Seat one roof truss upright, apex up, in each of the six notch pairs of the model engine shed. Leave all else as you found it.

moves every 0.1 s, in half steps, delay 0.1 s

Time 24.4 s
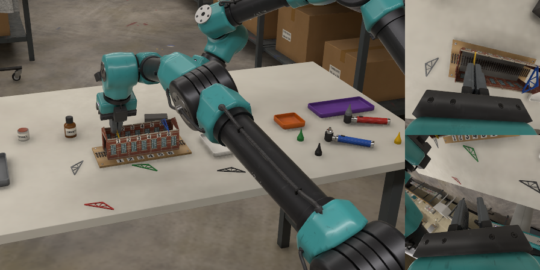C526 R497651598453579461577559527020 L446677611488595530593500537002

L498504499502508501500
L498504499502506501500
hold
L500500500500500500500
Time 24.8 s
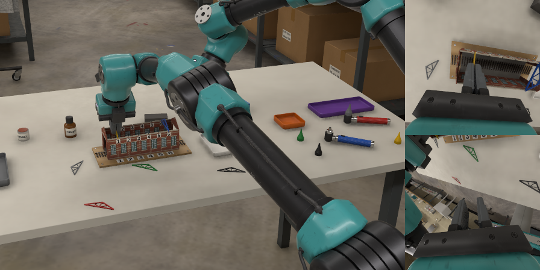C526 R497651598453579461577559527020 L445677611489594532595500532002

L500500500499498502500
L500502500499496502500
hold
L500504500
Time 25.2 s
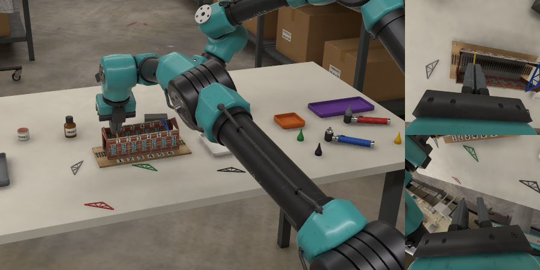C526 R497651598453579461577559527020 L445677611488594531594500534002

hold
hold
L500500500
hold
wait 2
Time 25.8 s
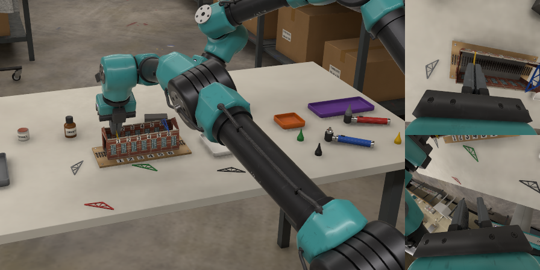C526 R497651598453579461577559527020 L445677611488594531594500534002

L500500500500500500513
hold
hold
hold
L500490500
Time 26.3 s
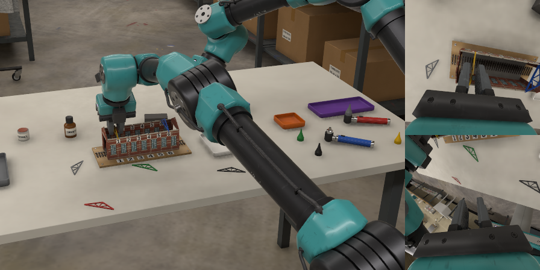C526 R497651598453579461577559527020 L445677611488594531594500534015

L500468500
L500454492498504499509
L499464466494510500500
L498486437489514503527
